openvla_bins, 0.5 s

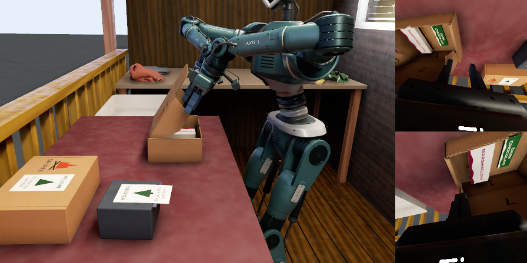R -51 -137 1333, -51 82 25, 3 31 -95, 3. L -21 -75 1032, -47 78 42, -29 31 -90, 39. Base. Camera 476, 1 -94 -33

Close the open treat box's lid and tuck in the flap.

128 128 128 128 128 128 0 124 128 119 118 186 172 138 128 128 128
